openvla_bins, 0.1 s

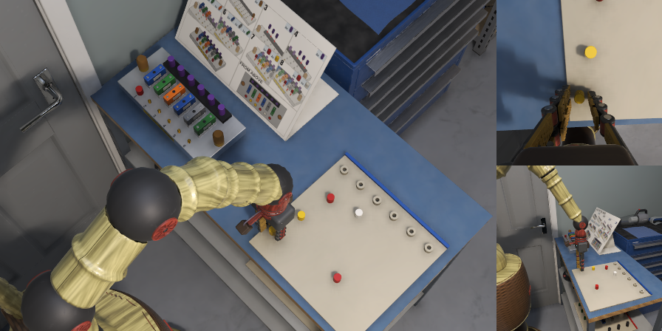R 56 146 1704, 3 39 92, 68 66 -31, 30. Camera 1658, -3 -40 -92

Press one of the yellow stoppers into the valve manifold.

128 128 128 128 128 128 0
